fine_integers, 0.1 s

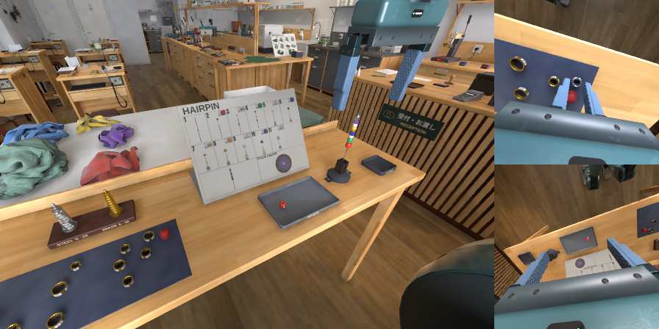R 348 -332 371, 0 0 -100, 0 100 0, 110. L 370 368 31, 0 0 -100, -15 99 0, 26. Base. Camera 111 -32 475, 76 -29 -59, -36 -93 0
34755,-33173,37112,-6,31411,-1,11000,37017,36809,3058,-2382,31304,15,2631,0,0,0

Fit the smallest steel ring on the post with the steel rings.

34765,-33177,37107,-10,31414,-7,11000,37092,36830,1802,-2389,31311,21,2631,-8,16,0
